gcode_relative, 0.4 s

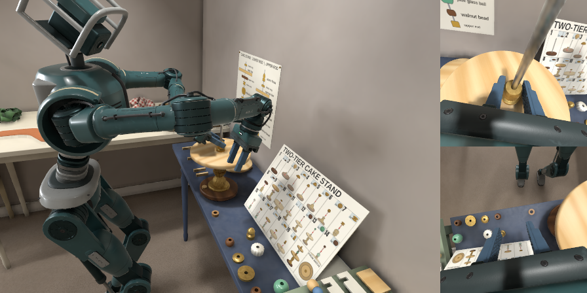R 488 -192 271, -34 -4 -94, -16 99 2, 45. L 504 33 237, 83 -8 -55, -10 -100 0, 30. Base. Camera 230 -950 735, 24 86 -45, 97 -24 4

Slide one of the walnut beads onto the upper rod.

T1 G91 G1 X-5.1 Y-72.7 Z-50.1 A-1.4 B5.9 C32.7 S45.1
T2 G91 G1 X-0.6 Y-0.5 Z-0.1 A-0.2 B-0.1 C-14.6 S16.5
